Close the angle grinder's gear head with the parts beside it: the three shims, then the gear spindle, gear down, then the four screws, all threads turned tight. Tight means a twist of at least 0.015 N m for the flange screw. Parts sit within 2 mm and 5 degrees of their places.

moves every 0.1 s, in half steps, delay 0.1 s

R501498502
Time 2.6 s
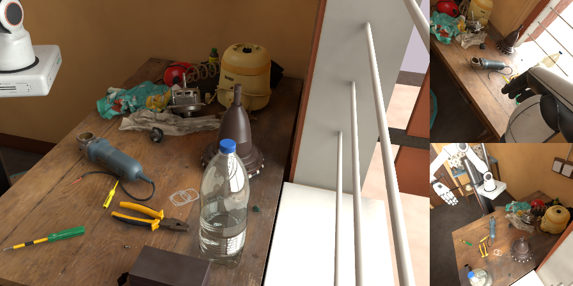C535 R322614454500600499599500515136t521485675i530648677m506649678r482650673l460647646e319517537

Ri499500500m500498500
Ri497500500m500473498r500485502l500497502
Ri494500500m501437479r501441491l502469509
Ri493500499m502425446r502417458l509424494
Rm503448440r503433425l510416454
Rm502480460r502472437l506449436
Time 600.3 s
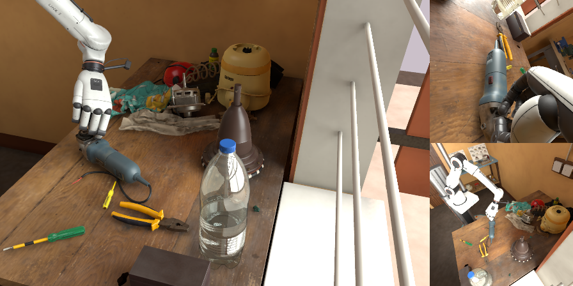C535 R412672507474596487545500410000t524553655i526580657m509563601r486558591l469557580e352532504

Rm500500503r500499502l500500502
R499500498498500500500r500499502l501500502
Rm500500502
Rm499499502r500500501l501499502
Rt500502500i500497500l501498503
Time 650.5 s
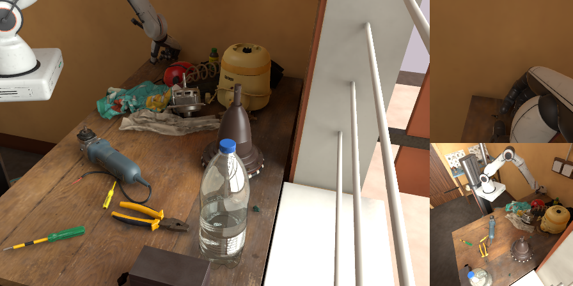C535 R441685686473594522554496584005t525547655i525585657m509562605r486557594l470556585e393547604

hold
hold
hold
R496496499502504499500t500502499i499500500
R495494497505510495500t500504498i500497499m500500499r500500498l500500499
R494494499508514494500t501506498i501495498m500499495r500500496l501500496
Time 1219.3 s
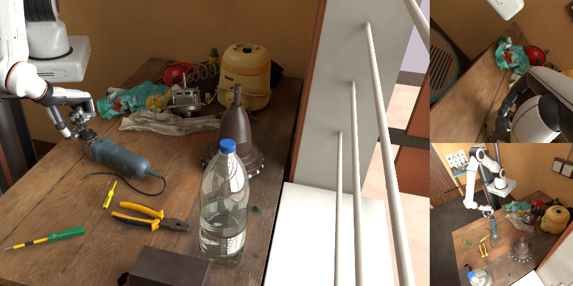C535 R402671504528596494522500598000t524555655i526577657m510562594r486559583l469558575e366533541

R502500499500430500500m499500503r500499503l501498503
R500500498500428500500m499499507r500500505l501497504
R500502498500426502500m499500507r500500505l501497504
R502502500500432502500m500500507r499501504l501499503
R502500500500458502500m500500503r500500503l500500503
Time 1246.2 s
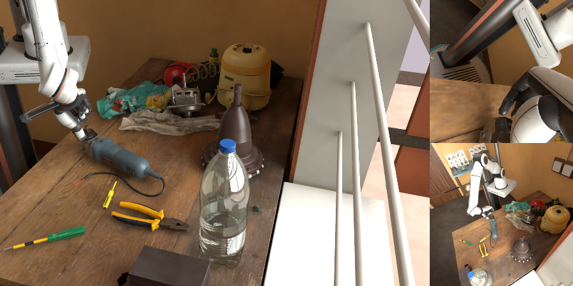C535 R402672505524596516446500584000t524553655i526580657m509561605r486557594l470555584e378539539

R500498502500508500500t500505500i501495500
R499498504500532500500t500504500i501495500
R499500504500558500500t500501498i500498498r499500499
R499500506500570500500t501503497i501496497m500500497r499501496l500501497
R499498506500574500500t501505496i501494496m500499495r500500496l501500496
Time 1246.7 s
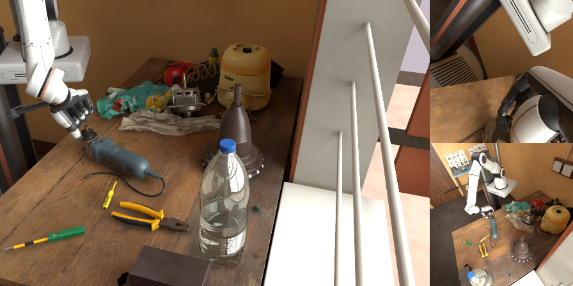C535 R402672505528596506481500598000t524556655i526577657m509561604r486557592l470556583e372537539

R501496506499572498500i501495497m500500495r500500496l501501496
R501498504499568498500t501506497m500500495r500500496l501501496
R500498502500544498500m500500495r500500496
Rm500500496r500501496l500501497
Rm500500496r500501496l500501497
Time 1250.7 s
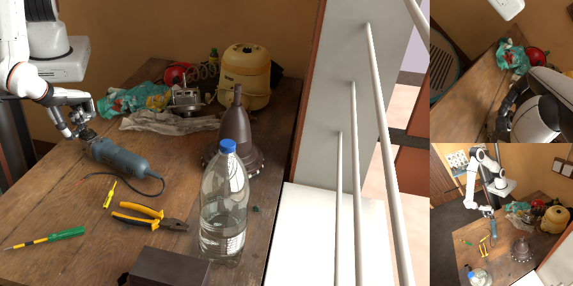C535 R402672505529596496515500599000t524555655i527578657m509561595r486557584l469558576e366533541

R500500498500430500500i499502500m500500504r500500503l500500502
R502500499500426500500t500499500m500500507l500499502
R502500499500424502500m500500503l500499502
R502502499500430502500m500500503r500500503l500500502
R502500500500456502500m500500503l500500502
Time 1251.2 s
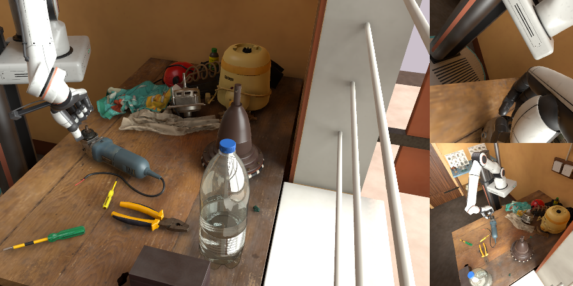C535 R402672505526595515450500587000t524553655i526580657m509561600r486557588l469557579e377539539

Rr500500503l500500502
Rm500501503r500500503l500500502
R500500502500500502500r500500503l501500502
Rt500503500i500497500m499501503r499500503l501499504
R500498502500502500500t500505500i501495500
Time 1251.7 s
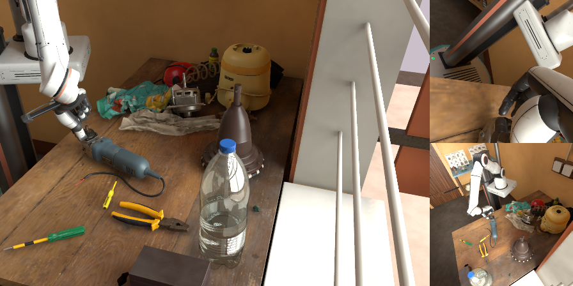C535 R402672505524596516444500583000t524554655i526580657m509561604r486557593l469556583e378540539

R500498502500510500500i501495500r500500501
R500500502500534500500t500500499i500499499
R499500504500558500500t500502498i500497498m500500499r500500499l501500499
R499498506500570500500t501504497i501495497m500500496r500500496l501500496
R499498506498574500500t501506497i501494497m500499495
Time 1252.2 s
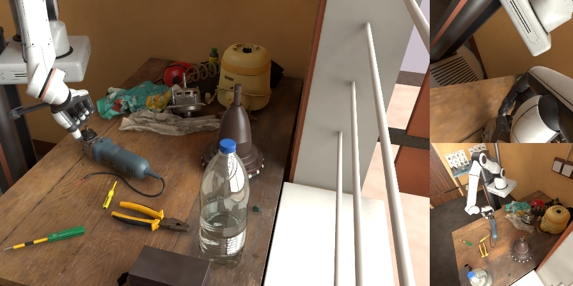C535 R402672505528596506480500598000t524556655i526577657m509562604r486557592l470556583e372537539

R499498504499574498500m500500495r500500496l501501496
R499498504500568498500m500500495r500500496l501501496
R499496504500544498500m500500496r500500496
Rm500500496r500501496l500501497
Rm500500496r500501496l500501497
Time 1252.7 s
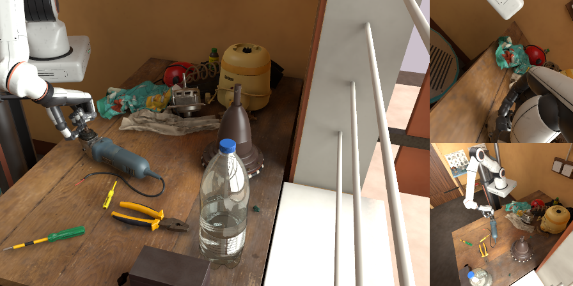C535 R402672505527596492527500596000t524556655i526577657m509561596r486557586l470557577e365532542

R500498502m500500496r500501496l500501497
Rm500500496r499501497l500501497
Rt501505498i501496498
Rt500502499i500499499m500500501r500500501l500500501
R500498502500492500500t500499500i500501500m500500503
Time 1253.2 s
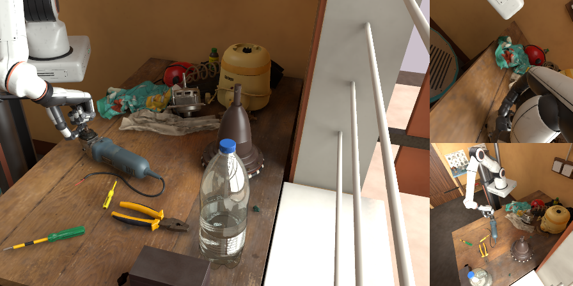C535 R402672504528596493527500596000t524556655i526577657m509561591r486558582l469559574e364532542

R500498500500466500500t500498500
R500500500500440500500i500502500r500500501
R502500499500428500500m500500503r500499503l500499502
R502500499500424502500t500499500m500501505
R500500498500424502500m500501506r500499503l501497505
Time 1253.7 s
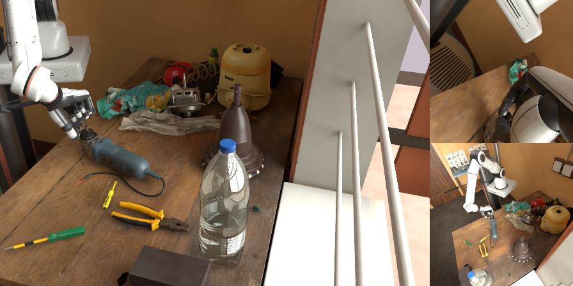C535 R402672505529595508475500597000t524554655i526580657m509561597r486557585l469558576e372537539

R502500499500430502500m500501505r500500503l501499504
R502500499500456502500r500500503
R502500500m500500503r500500503l500500502
Rm500500503r500500503l500500502
Rm500500503r500500503l500500502
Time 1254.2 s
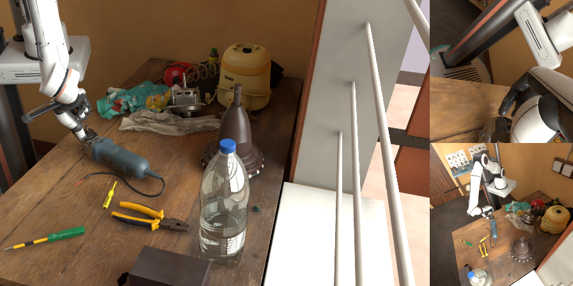C535 R402672505524596516444500583000t524553655i526580657m509562603r486556590l469556582e378540539

Rt500503500i500497500m500500503r499501504l501499503
R500500502500502500500t500505500i500495500
R500500502500508500500t500505500i500495500
R499498504500534500500t500500499i500499499
R499500506500560500500t500502498i500497498m500500498r500500498l500500499
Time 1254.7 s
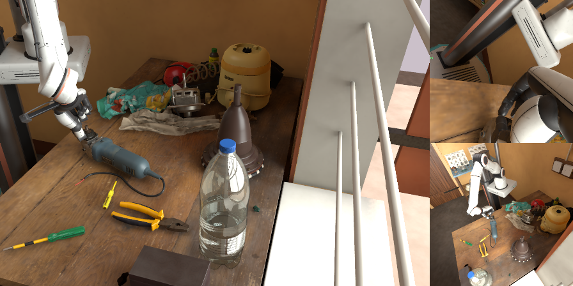C535 R402672505526596514454500589000t524556655i526578658m509562606r486557594l470555585e376539538

R499500506500572500500t501504497i501495497m500499495r500500496l501500496
R499498504500574500500t501506497i501494497r500500496
R501498506498574500500i501495497m500500495r500500496l501501496
R501498506499570498500m500500495r500500496l501501496
R501496504500544498500m500500496r500501496
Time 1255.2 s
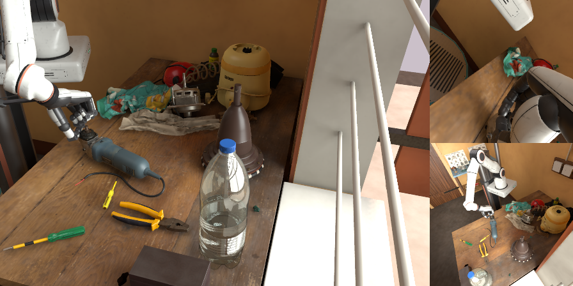C535 R402672505527596494521500598000t524556655i526577656m509561598r486557588l470556579e366533541

Ri501495498m500500496r500501496l500501497
R500498502m500500496r500501496l500501497
Rt501504498i501496499m500500496r500501496l500501497
Rt500502499i500498499r500501498
R500498502498498500500t500501500i500499500m500500501r500500501l500500501
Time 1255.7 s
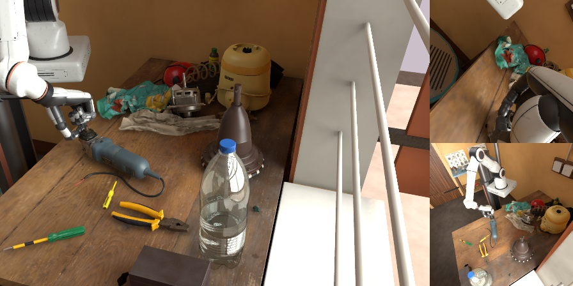C535 R402672505528596493527500596000t524555655i527577657m510561592r486558582l470558574e365532542

R500498502498492500500t500499500i500501500m500500503r500499503
R500498502500466500500i500502500
R500500500500440500500t500498500r500500501
R500502498500428500500i500502500m500500503r500500503l500500502
R500500498502422500500
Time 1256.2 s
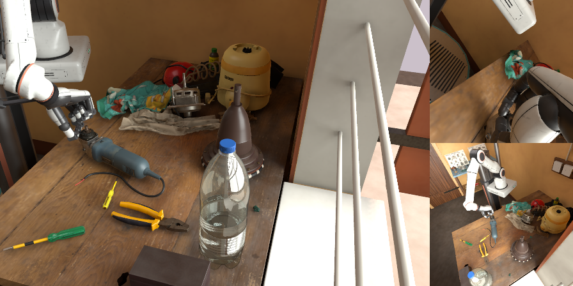C535 R402672505530595503489501599000t524554655i526579657m510561596r486557586l469557576e370536539

R500500498501424502500m500500503r500500503l500499502
R502500499500430502500i499500500m499500503r500500503l500500502
R502500500500456502500m499500503l500500502
R502500500499484504500m500500503r500500503l500500502
Rm500500503r499500503l500500502
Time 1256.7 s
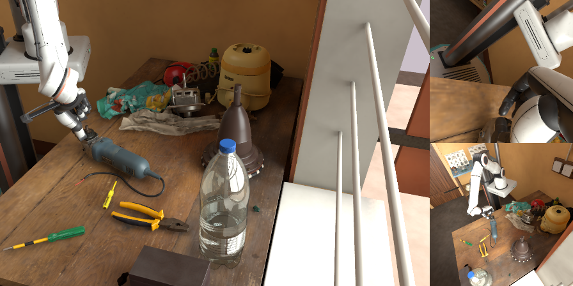C535 R402672505524596517443500582000t524553655i526580657m509561600r486557590l469557580e378540539

Rm500500503r499500503l500500502
Rt500503500i500497500m500501504l501498504
R500498502500502500500t500505500i501495500
R500498502500510500500t500505500i501494500l501499502
R499498504500534500500t500500499i500499499
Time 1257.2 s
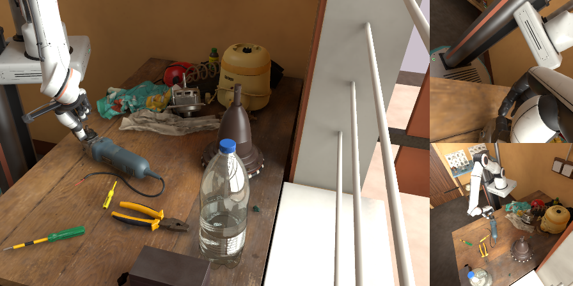C535 R402672505524596516446500584000t524556656i526578658m509562605r486557594l470555584e378540539

R499500504500560500500t500502498i500497497m500500498r500501498l501501499
R499500504498572500500t501505496i501495496m500499495r500500496l501501496
R499498506499576498500t501506497i501494497r500500496
R499496506500574498500m500500495r500500496l501501496
R499496504500570498500m500500495r500500496l501501497
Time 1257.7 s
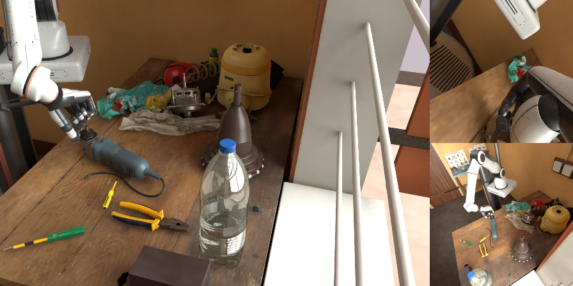C535 R402672505528596498508500600000t524556655i526578657m509561600r486557589l470557580e368534540

R499498504499544498500m500500496r500501496l501501497
Rm500500496r500501496l500501497
Rm500500496r500501496l500501497
R500498502m500500496r500501496l500501497
Rt501505497i501496498
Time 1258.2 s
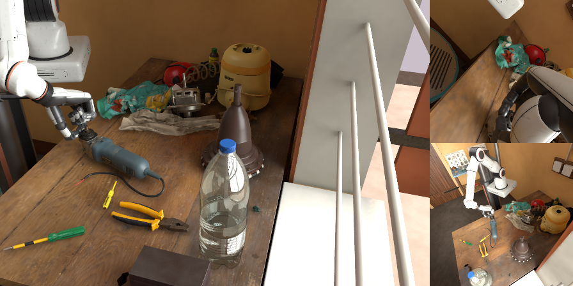C535 R402672505528596492527500596000t524556655i526577657m510561592r486558583l469558575e364532542

R500498502500498500500t500502499i500499499m500500501r500500501l500500501
R500498502500492500500t500499500i500501500m500500503r500499503
R500498502500466500500t500498500
R500498500500438500500t500497500i500502500r500500501
R500500498500426500500t500498500m500500503r500500503l500499502
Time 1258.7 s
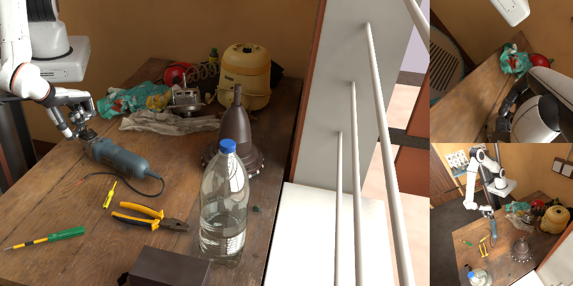C535 R402672505530596499502500600000t524554655i526579657m510561594r486557585l469558576e368535540

R501502496500424502500r500498504
R502500499500424502500m500500503r500498504l501497505
R502500499501428502500m499500503r500500503
R502500500501456502500m499500503r500500503l501499505
Rm500500503r500500503
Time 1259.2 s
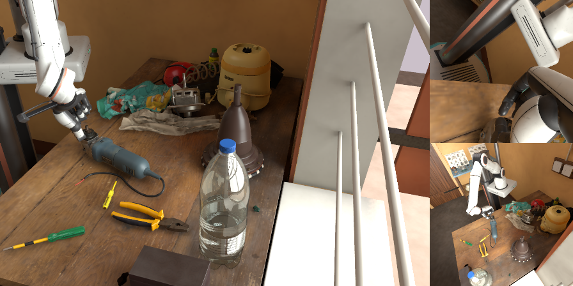C535 R402672505525595517443500582000t524553655i526580657m509561599r486556590l470555582e378540539

Rm500500503r500500502
Rm500500503r500501502l500500501
Rt500503500i500497500m500501505l500500501
Rt500505500i500495500
R500498502498508500500t500505500i500495500
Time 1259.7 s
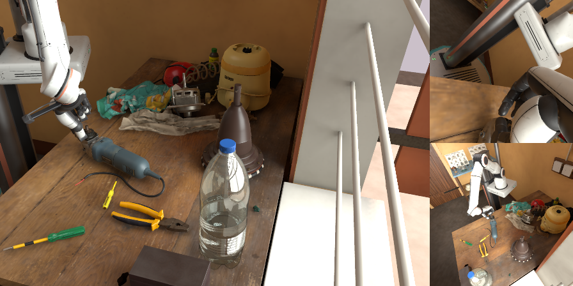C535 R402672505524596517443500582000t524555655i526578657m509561605r486557593l470555584e378540539

R499500504498534500500t500500499i500499499
R497500503500562500500t501502498i501497498m499501499r499500499l500500499
R497498503500574500500t501504497i501495497m500500496r499500496l501500496
R499498506500574500500t501506497i501494497m500499495r500500496l501501496
R501498506500576498500m500500495r500500496l501501496
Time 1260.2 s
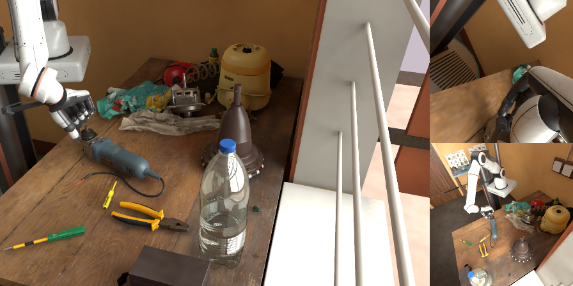C535 R402672505528596502493500600000t524555655i526577657m509561602r486557590l470556581e370536539

R499498504499572498500m500500495r500501496l501501496
R500498502499544498500m500500496r500501496
Rm500500496r500501496l500501497
R500498502m500500496r500501496l500501497
Rm500500496r500501496l500501497
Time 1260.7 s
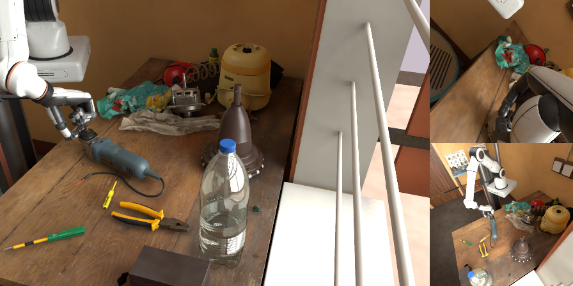C535 R402672505528596492527500596000t524555655i526577657m509562595r486558584l470558576e364532542

R500498502500500500500t501505498i501496498
R500498502500498500500t500502499i500499499m500500501r500500501l500500501
R500498502500492500500t500499500i500501500m500500503r500499503
R500498500500466500500t500498500
R500498500500438500500t500497500i500502500r500500501
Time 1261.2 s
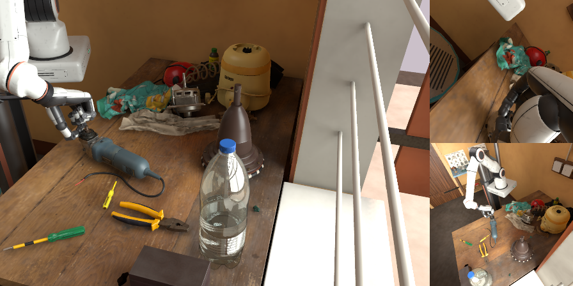C535 R402672505529596495516500599000t524555655i526578657m509561595r486557584l469558576e366533541

R500500498500426500500t500499500i500502500m500500503r500500502l500499502
R500502498500424502500r500499503l501498505
R502500499500422502500m500500503l501498505
R502500499500426502500m500500503r500500503l501499505
R502500499501456502500m500500503r500500503
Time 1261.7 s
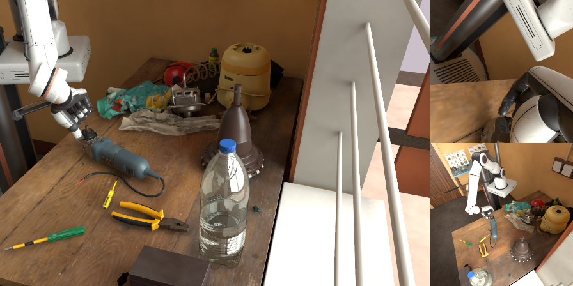C535 R402672505526595515448501585000t524553655i526580657m509561599r487556588l470556581e377539539

Rm499500503r500500503l500500503
R500500502500498502500m499500503r499500503
Rm500500503r499500503
Rt500503500i500497500m500501504r500501503
R500498502498502500500t500505500i500495500
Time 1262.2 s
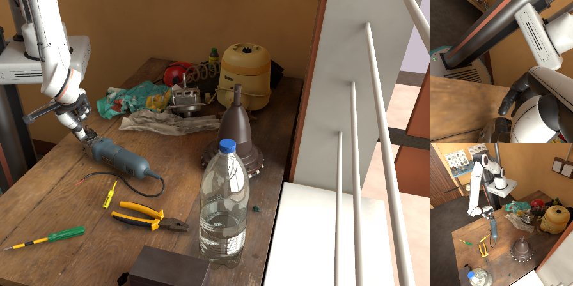C535 R402672505524596517442500582000t524554655i526580657m509561604r486556593l470556584e379540539

R500498502498508500500t500505500i500495500
R500498502500534500500t500500499i500499499
R499500504500562500500t500502497i500497497m500500498r500500498l500500499
R497500505500574500500t501504497i501495496m500499495r500500496l501500496
R497498505500576500500t501506497i501494497r500500496l501501496
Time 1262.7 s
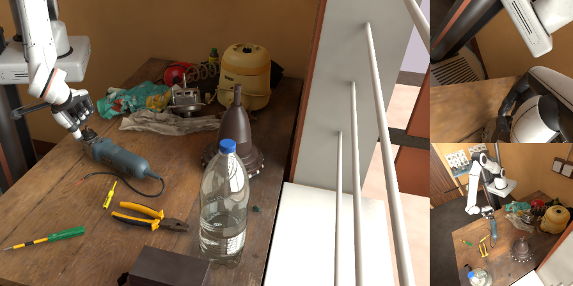C535 R402672505528596506478500598000t524555654i526577656m509562603r486557592l470556583e372537539

R499496506500576500500m500500495r500500496l501501496
R499496506499572498500m500500495r499500496l501501497
R499498504499546498500m500500496r499500496l500501497
Rm500500496r500501496l500501497
R500498502500502498500m500500496r500501496l500501497
